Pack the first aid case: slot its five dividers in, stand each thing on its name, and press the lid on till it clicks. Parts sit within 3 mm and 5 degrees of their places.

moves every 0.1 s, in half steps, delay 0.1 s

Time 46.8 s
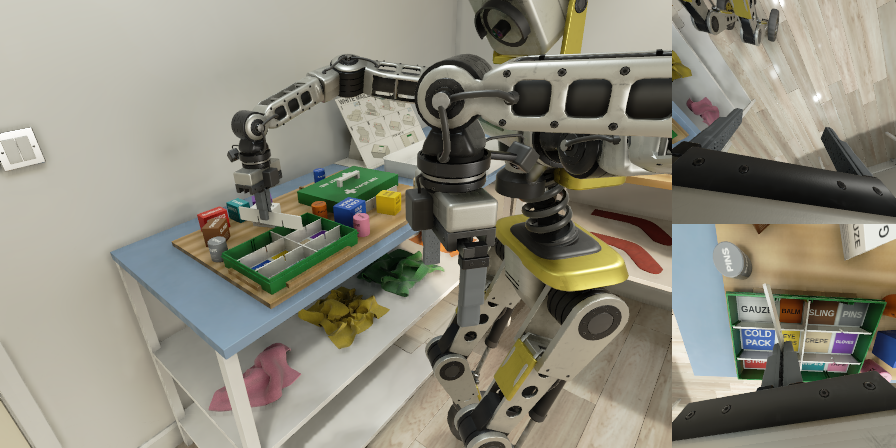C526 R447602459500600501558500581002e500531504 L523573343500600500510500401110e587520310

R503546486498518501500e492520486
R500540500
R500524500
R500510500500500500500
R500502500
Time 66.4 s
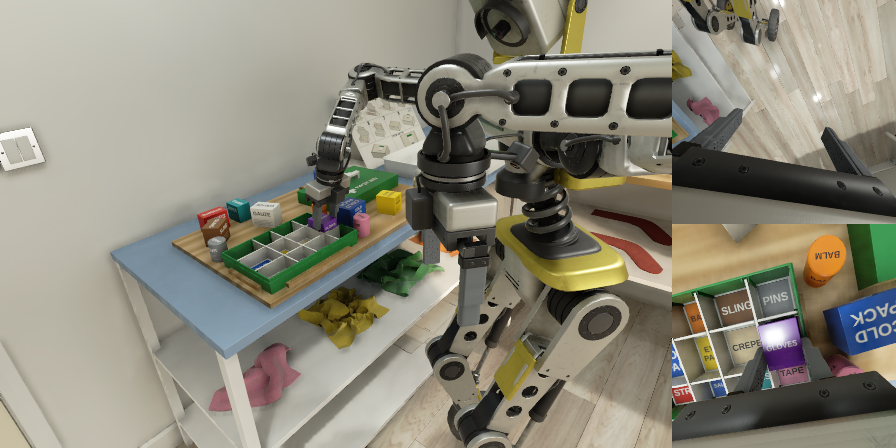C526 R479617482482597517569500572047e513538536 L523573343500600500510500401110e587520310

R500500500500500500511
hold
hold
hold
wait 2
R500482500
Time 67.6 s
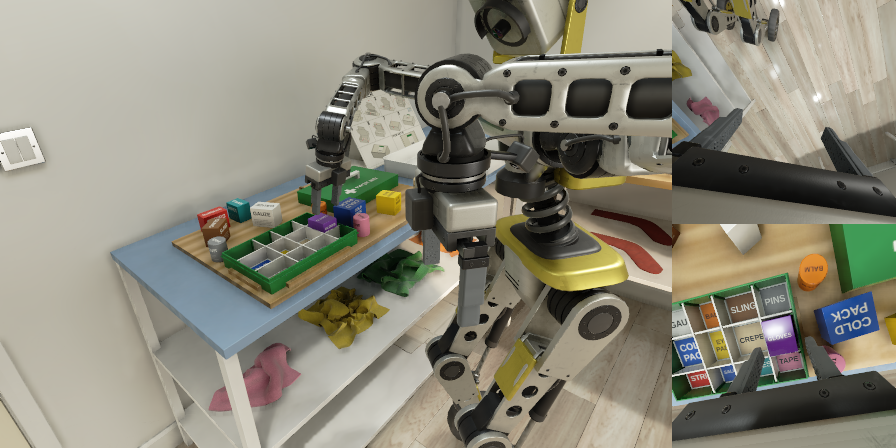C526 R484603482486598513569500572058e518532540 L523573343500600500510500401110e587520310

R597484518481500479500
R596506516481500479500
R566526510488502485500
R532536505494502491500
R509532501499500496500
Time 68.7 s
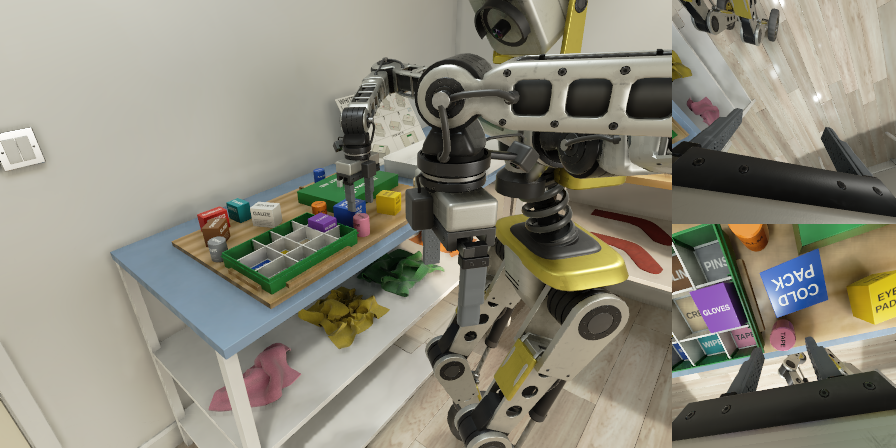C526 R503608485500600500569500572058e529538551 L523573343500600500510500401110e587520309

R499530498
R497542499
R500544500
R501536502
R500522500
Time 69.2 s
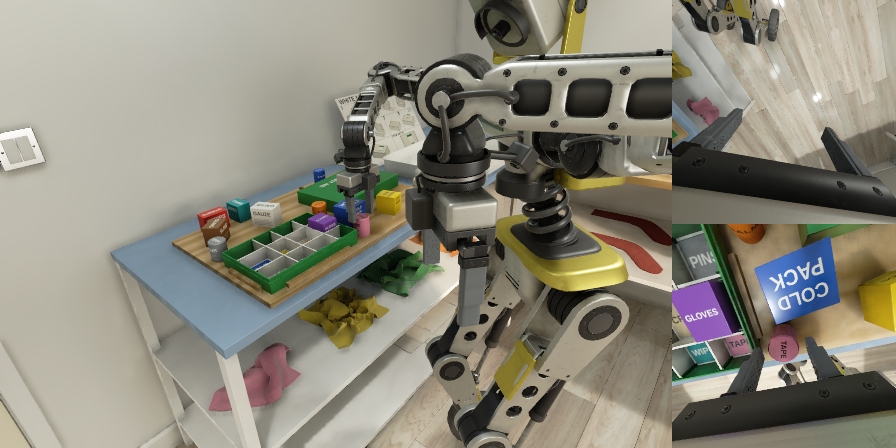C526 R503617485500600500569500572058e527540550 L523573343500600500510500401110e587520310

R500510500
hold
hold
R500500500500500500481
hold
hold
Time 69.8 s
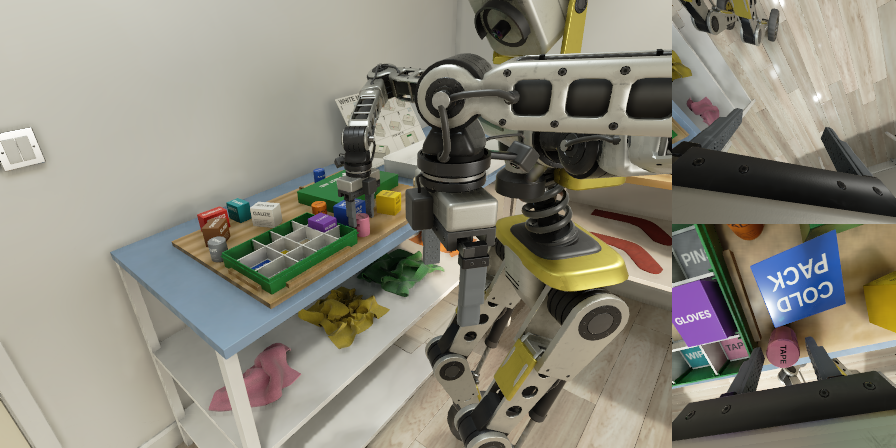C526 R503619485500600500569500572041e527541550 L523573343500600500510500401110e587520310

hold
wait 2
R500482500
R500462500
R500440500
R499428498
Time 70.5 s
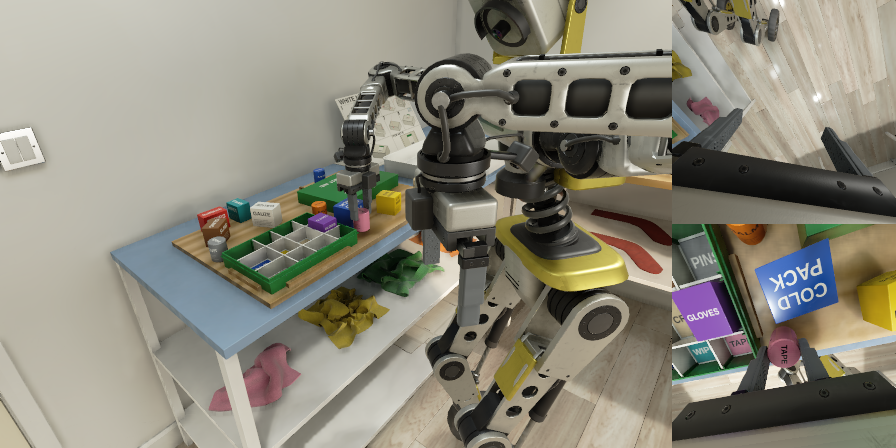C526 R503611485500600500569500572041e528539551 L523573343500600500510500401110e587520310

R496422495e507468502
R489426489e497466493
R463446467e466470468
R440470446e439476444
R438506441e438484441
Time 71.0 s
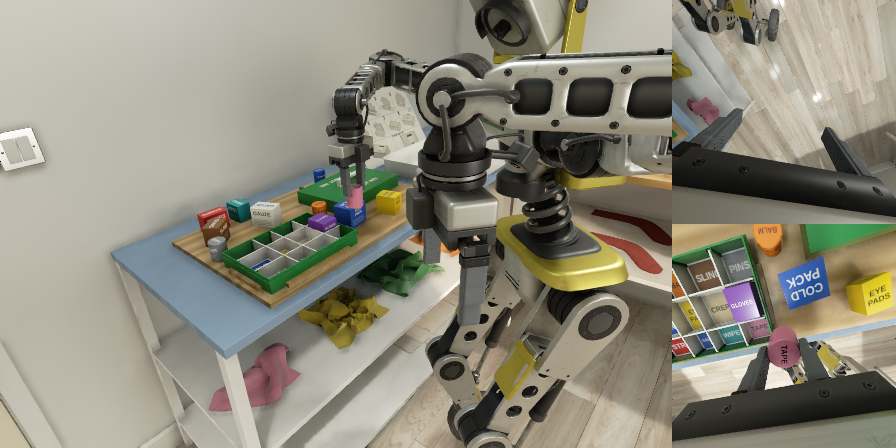C526 R496595479500600500569500572041e523531545 L523573343500600500510500401110e587519309

R449532451e450500451
R470544473
R490544491
R500534500
R500522500
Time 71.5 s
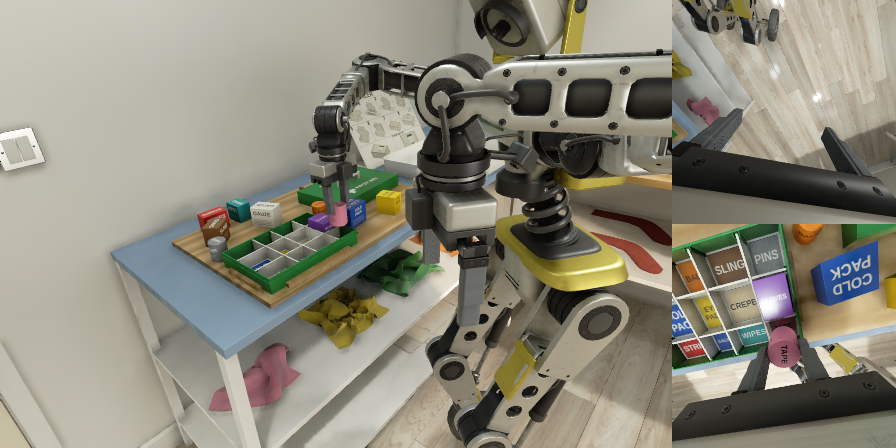C526 R489605472500600500569500572041e515533537 L523573343500600500510500401110e587520310

R500510500
hold
hold
R501506502
R499514503500498500500
R499524503
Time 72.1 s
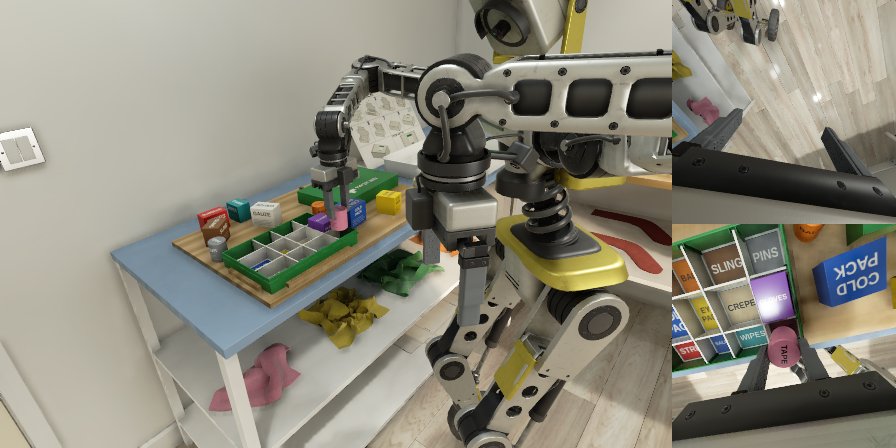C526 R489607472500600500569500572041e515535537 L523573343500600500510500401110e587520310

R500532500
R502536499
R500536500
R500530500
R500522500
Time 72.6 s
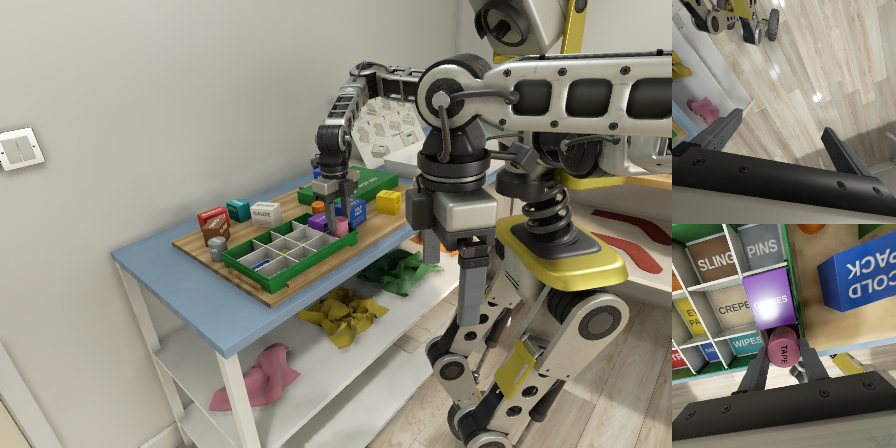C526 R489616473500600500569500573041e513539536 L523573343500600500510500401110e587520310

R500512500
hold
hold
R500502500500500500511
hold
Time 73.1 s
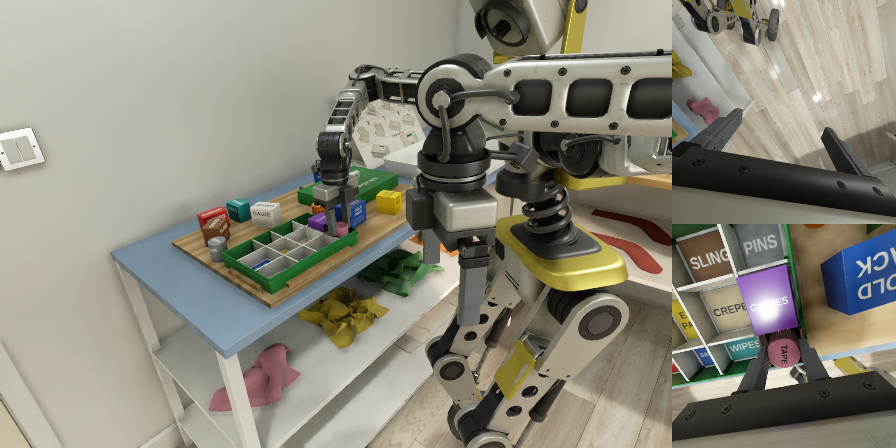C526 R489618472500600500569500573041e513539536 L523573343500600500510500401110e587520310

hold
R500500500
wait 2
R500478500
R501454502500500500505
R503432512
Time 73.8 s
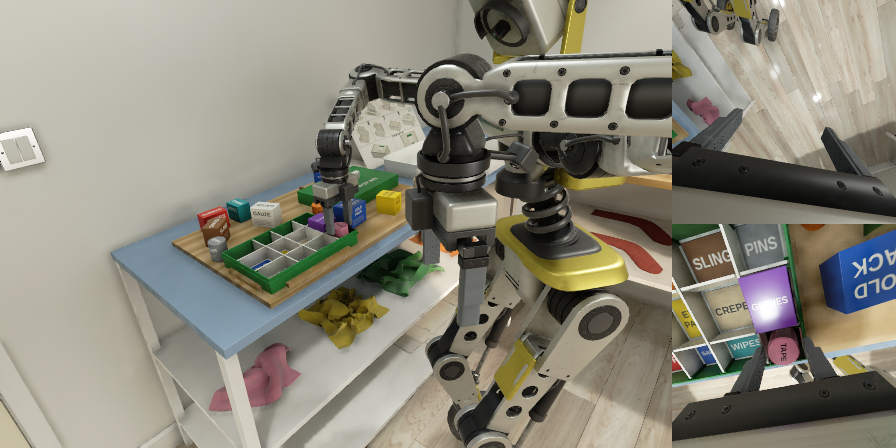C526 R489613473500600500569500573057e514538537 L523573343500600500510500401110e587520310

R505424530500498500529e531468531
R514434563500494500500e555476553
R522456594500490500506e581498574
R525484613500488500500e598514580
R524504611500490500500
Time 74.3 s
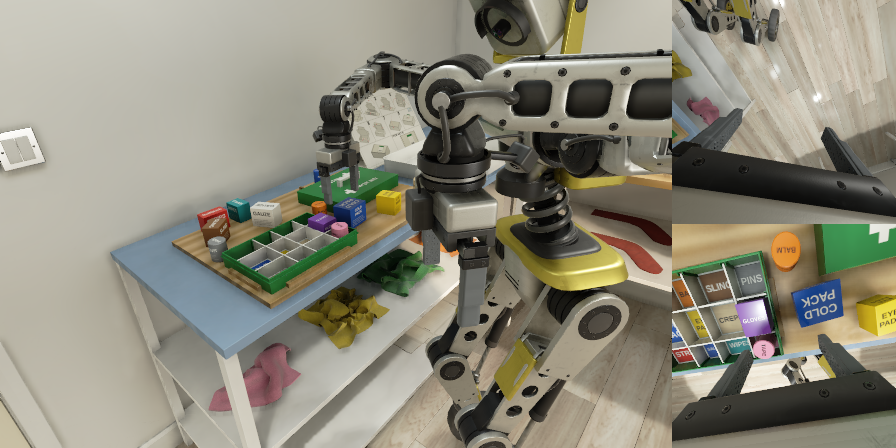C526 R493599491499600500564500577091e531535552 L523573343500600500510500401110e587520309

R519524581500492500500
R511536549
R504534522502498499500
R500524506
R500512500
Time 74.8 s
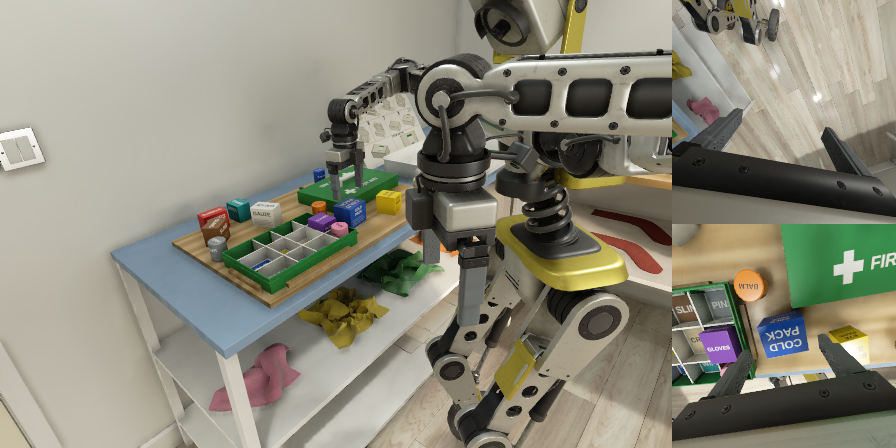C526 R496606504500600500561500579091e542540558 L523573343500600500510500401110e587520309

hold
hold
R499516498
R501534497
R502546499
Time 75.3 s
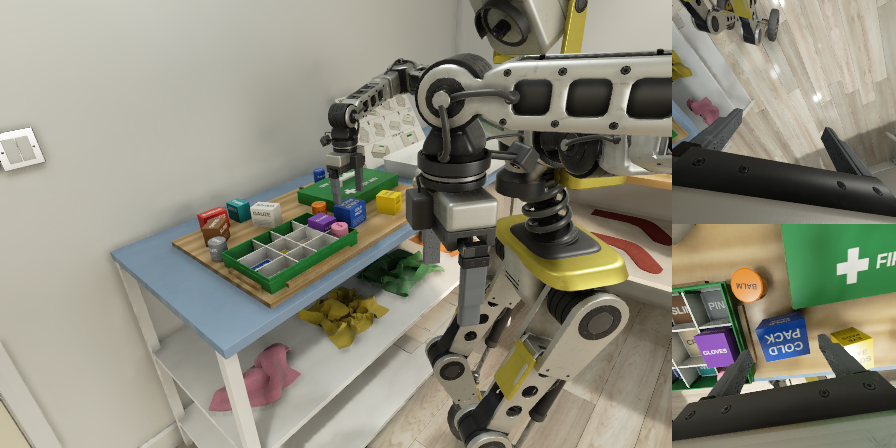C526 R496610503500600500561500579091e541540558 L523573343500600500510500401110e587520309

R500546500
R498536501
R500522500
R500510500
hold
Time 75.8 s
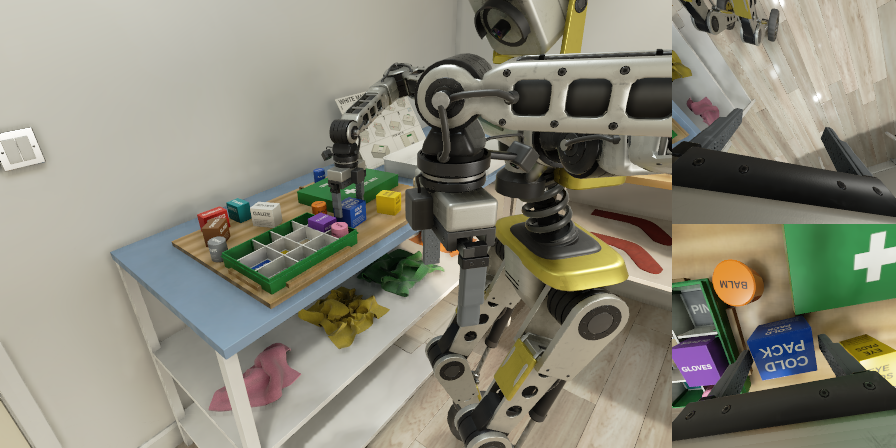C526 R496618503500600500561500579091e539542557 L523573343500600500510500401110e587520310

R500500500
R500500500500500500479
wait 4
R500500500500500500497
hold
hold
R500480500
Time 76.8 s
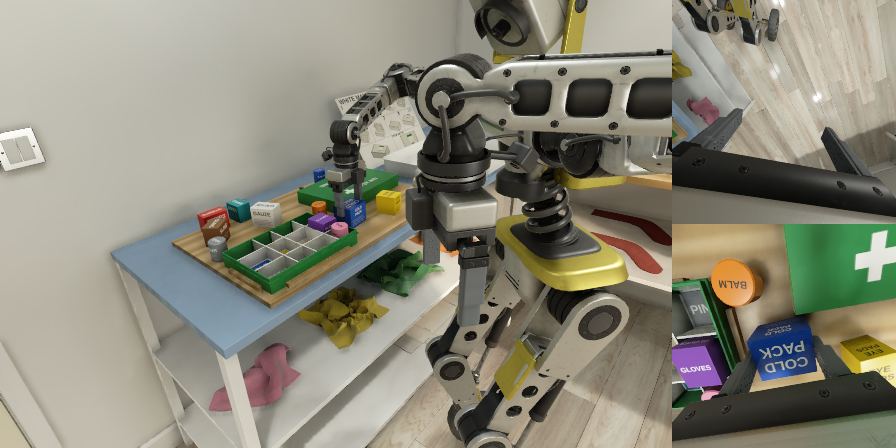C526 R496618503500600500561500579072e539542557 L523573343500600500510500401110e587520310

R500458500
R500436500
R499422498
R489420489e493474494
R478428476
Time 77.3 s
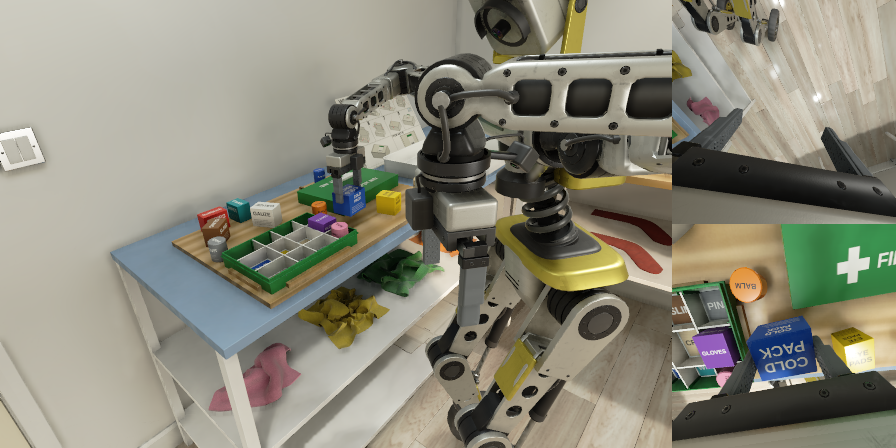C526 R495604503499600500561500579072e541539558 L523573343500600500510500401110e587520310

R456448453499502498500
R437468432499504498500
R421486415500504500500
R415496409500506500500
R414500407500506500500e411484404
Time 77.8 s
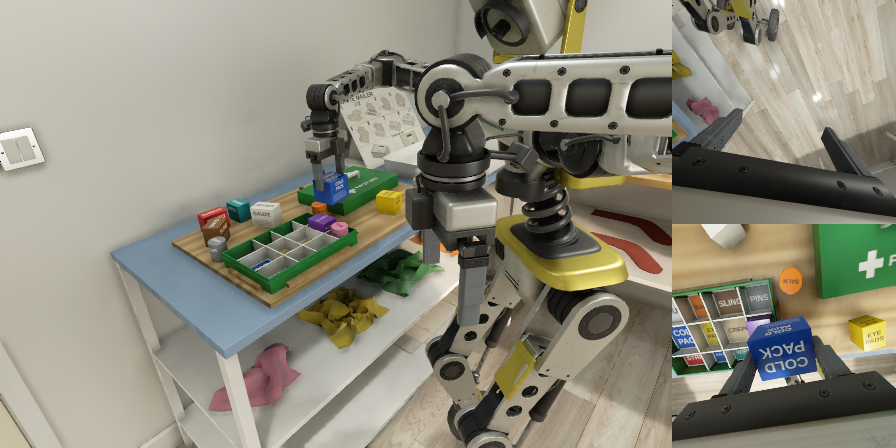C526 R480594487501600500563500578072e520531542 L523573343500600500510500401110e587520310

R414500407501506502500e422486400
R412500408501504502500
R412500408499504503500
R412502408499504503500
R417506410498506501500
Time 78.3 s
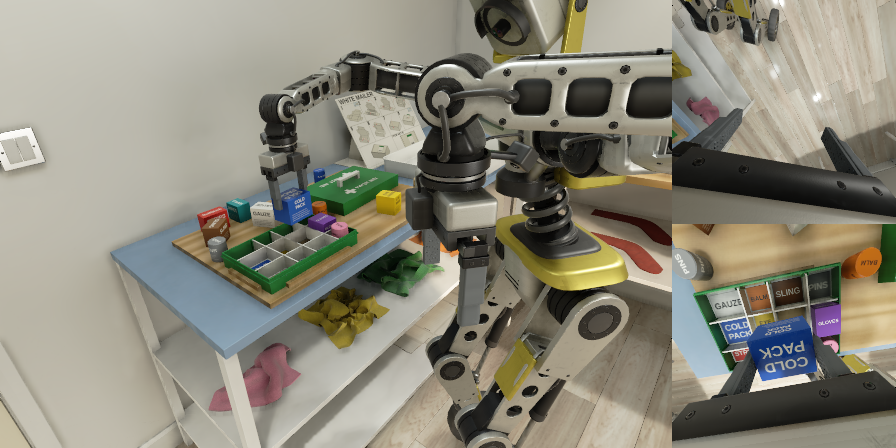C526 R457594462500600500567500575072e502531514 L523573343500600500510500401110e587519309

R427518424
R440530440501504502500
R463542465
R485546489
R495538504
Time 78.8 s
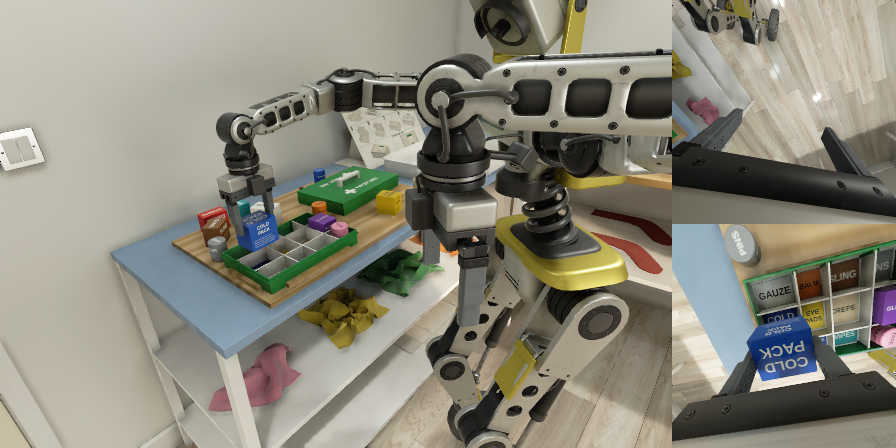C526 R443601446501600500569499572072e497539492 L523573343500600500510500401110e587519309

R500524504
R500510500
R500504500
hold
hold
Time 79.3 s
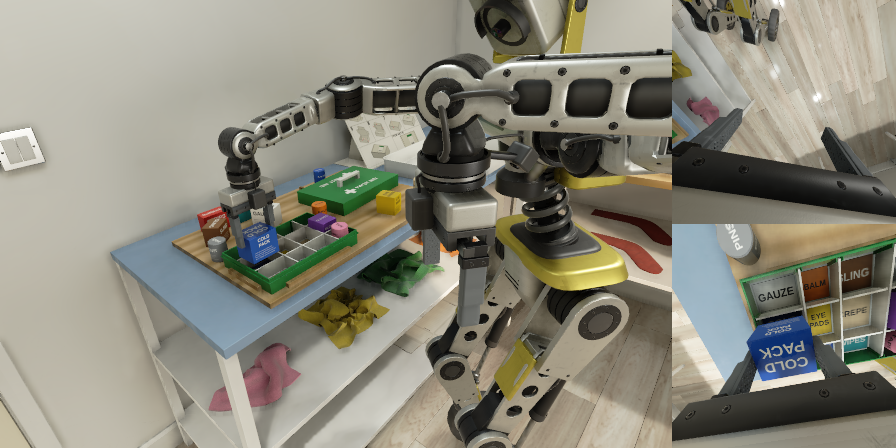C526 R442606446500600500569500572072e497541492 L523573343500600500510500401110e587520309

R501504502
R501512504
R501522504
R501530502
R500536500
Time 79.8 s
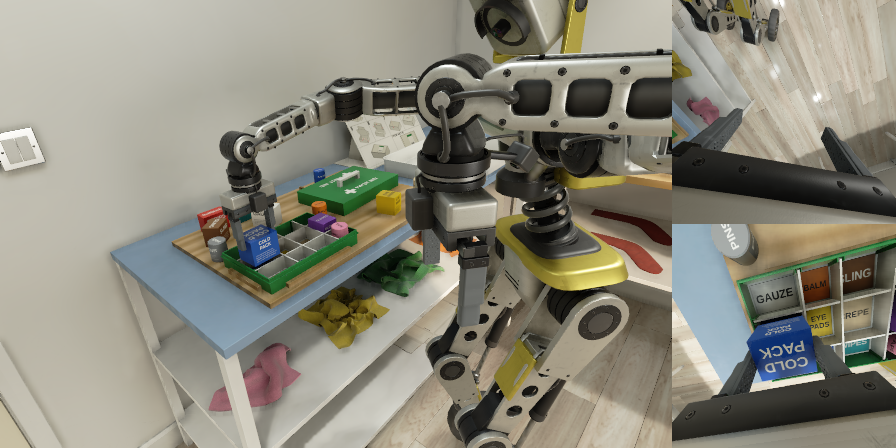C526 R443610447500600500569500572072e497543492 L523573343500600500510500401110e587520309

R499536498
R497530499
R497522499
R500512500
hold
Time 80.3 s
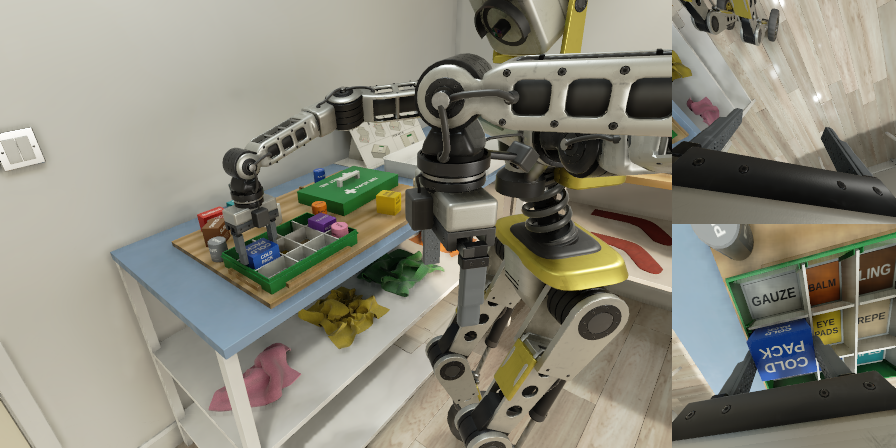C526 R442617447500600500569500572072e497547491 L523573343500600500510500401110e587520309

hold
R501502502500500500511
hold
hold
hold
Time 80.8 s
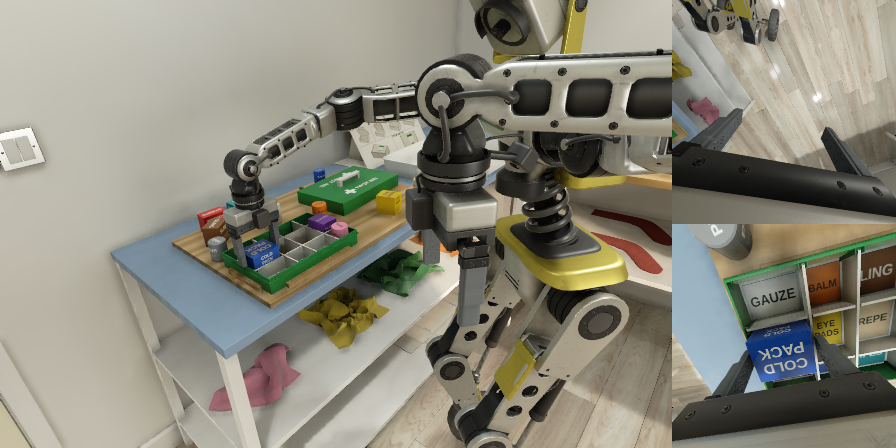C526 R442618447500600500569500572083e497547491 L523573343500600500510500401110e587520309

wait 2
R499478498
R500454500
R508432510
R520426524499500498500
R541434548497500497500
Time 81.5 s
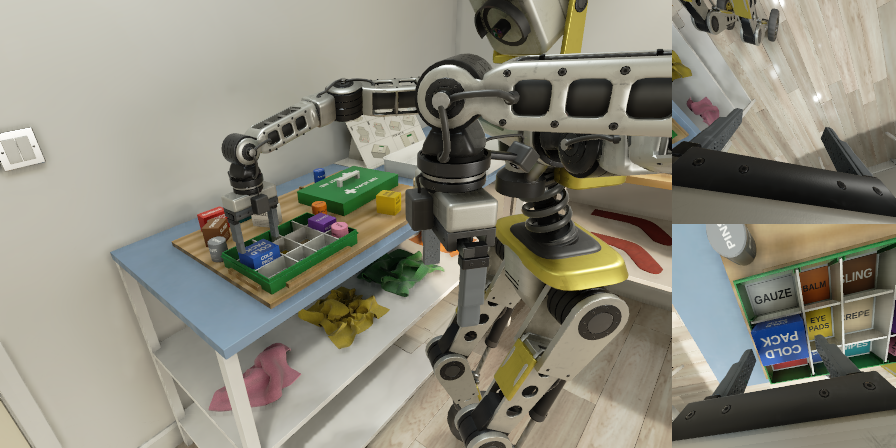C526 R444605449500600500569500572083e498540497 L523573343500600500510500401110e587520309

R562452570496500495497
R580474589496500495500e539468626
R589490596496500495500e548478623
R595500598495500493500
R596502596495500493497
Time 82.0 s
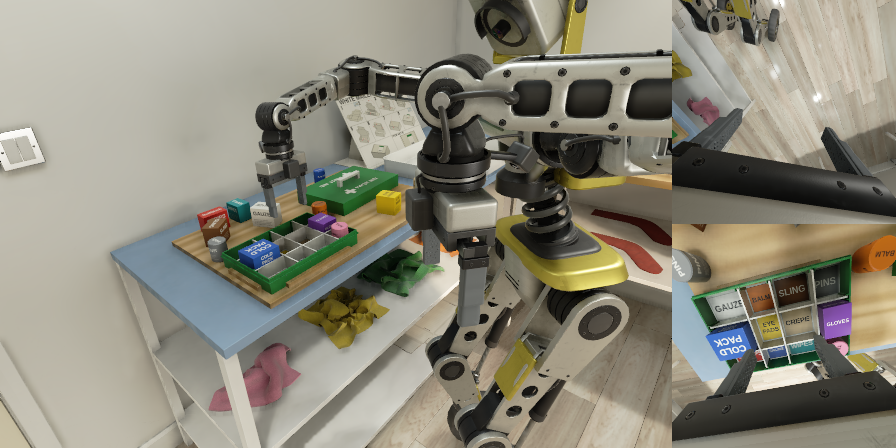C526 R465598471503600496569501572080e509532528 L523573343500600500510500401110e587520309

R598502595497500493500
R599502594497500493500
R601502591495500493500
R602502591495500493497
R604502588497500493500
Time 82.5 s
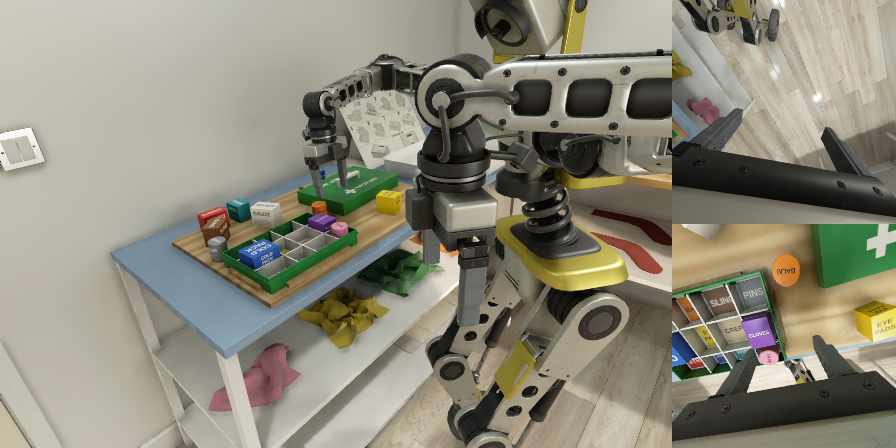C526 R491598496508599491569501572074e534537554 L523573343500600500510500401110e587520309

R605502587497500493500
R605500586496500495500
R607500585496500495500
R610502581497500493500e653554513
R611502581497500493500e656560492
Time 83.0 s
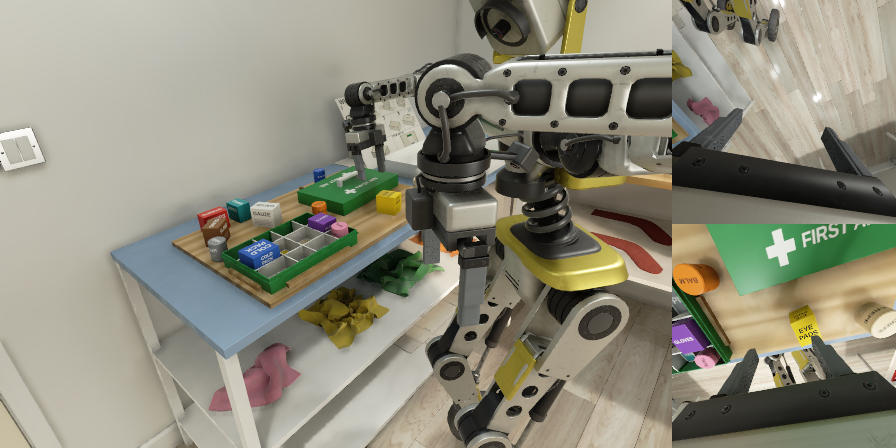C526 R519598518512599488570501572074e572549565 L523573343500600500510500401110e587520310

R614502576495500493500e655546473
R613502574495500493500e652502461
R610506571497500493500e638468452
R598512564498498494500e617444447
R572524547499498496500e580442458
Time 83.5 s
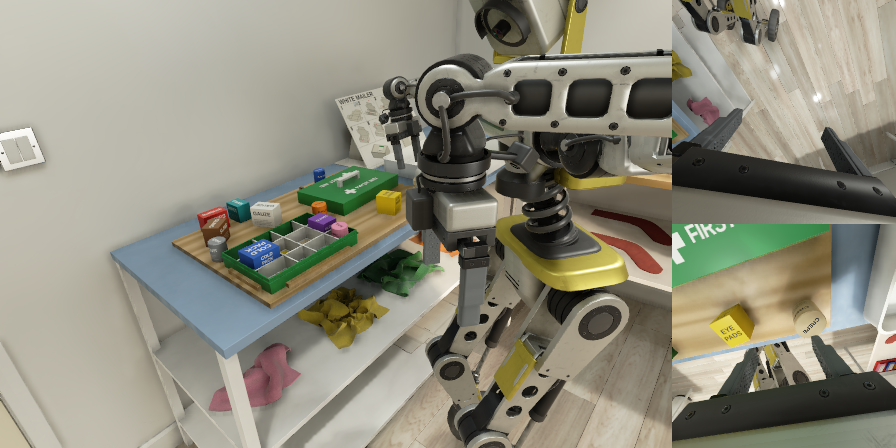C526 R547600536516597483569501572074e610549554 L523573343500600500510500401110e587520310

R543534528e535456475
R519532514501500497500
R507524506
R501512502
hold
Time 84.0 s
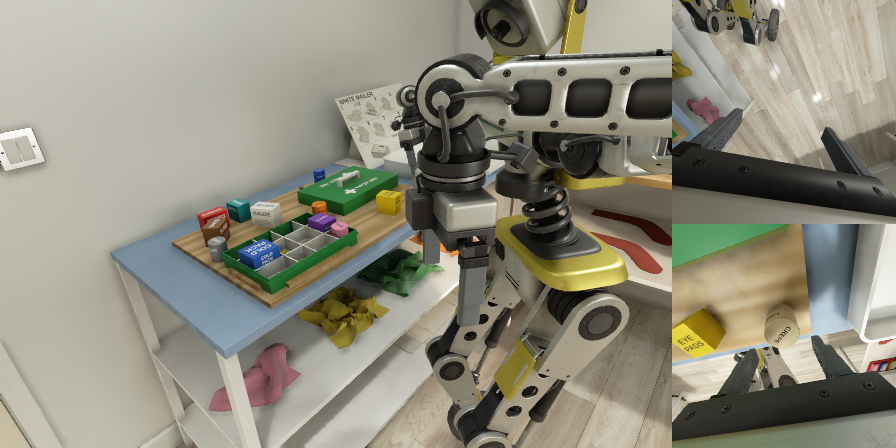C526 R553606540517597483569500572074e615543551 L523573343500600500510500401110e587520310

hold
hold
R499516498
R497532499
R498544501
R500546500
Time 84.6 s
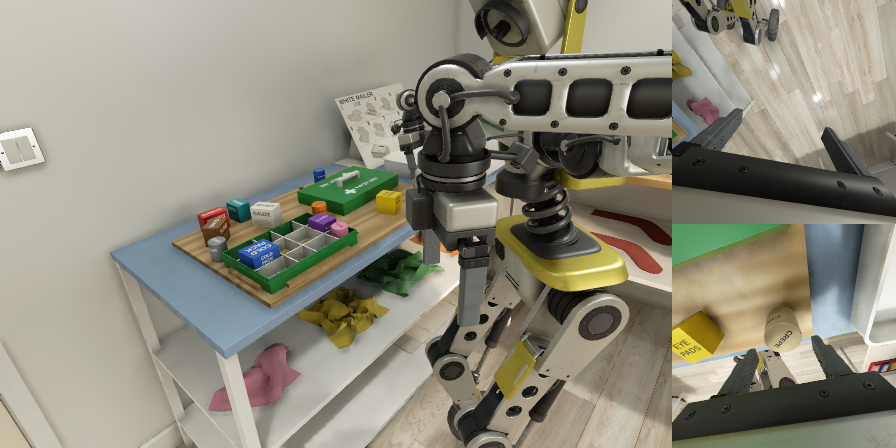C526 R553611540518597483569500572074e614543552 L523573343500600500510500401110e587520310

R500538500
R500524500e497508503
R500510500
hold
hold
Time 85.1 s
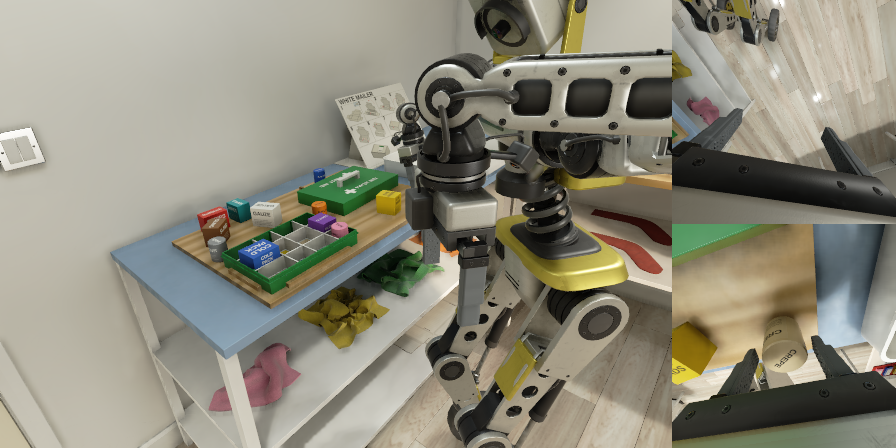C526 R553618540518597483569500572074e612544553 L523573343500600500510500401110e587520310

R500500500500500500479
hold
hold
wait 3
R500478500
R500456500
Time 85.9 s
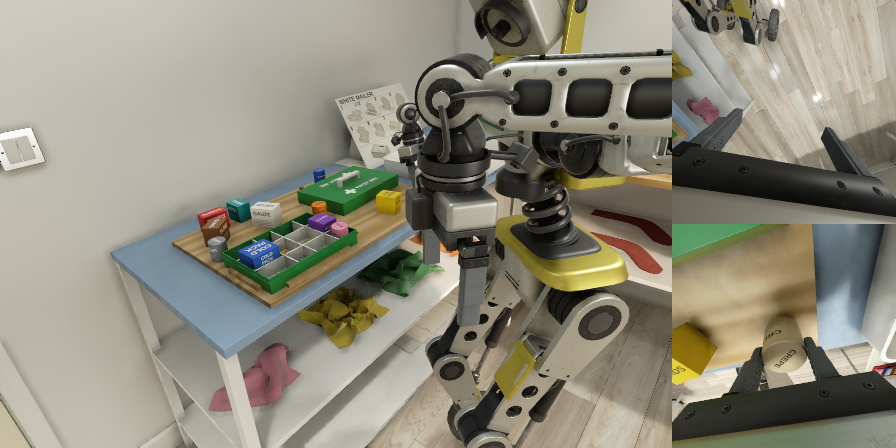C526 R553617540518597483569500572055e613544552 L523573343500600500510500401110e587520310

R500434500e513496490 Le500498500
R499422498e512498491 Le498498501
R487422490500504500500e498496501
R472430477500508500500e474498517 Le500498500
R444450456500514500500e439500537 Le501500502
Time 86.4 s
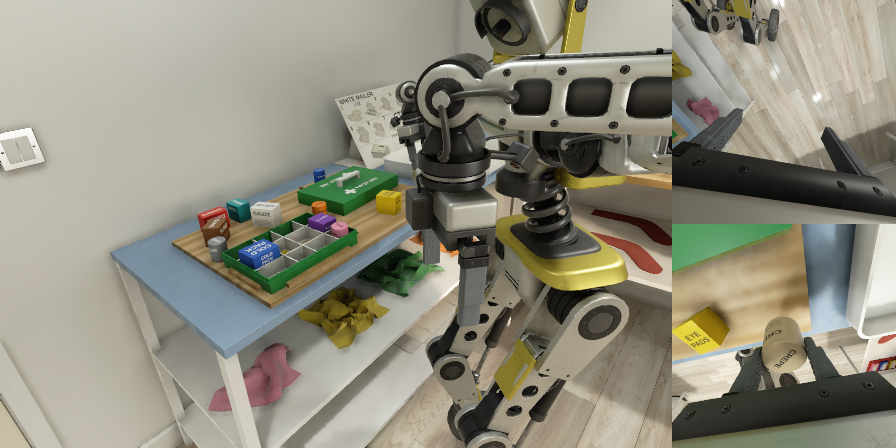C526 R551599539517597483571500571055e613543552 L523573343500600500510500401110e587519309

R419472435497520499500e408504551
R403488422497524499500
R397496420500526500500
R398502416500528500500
R396502416500528500500
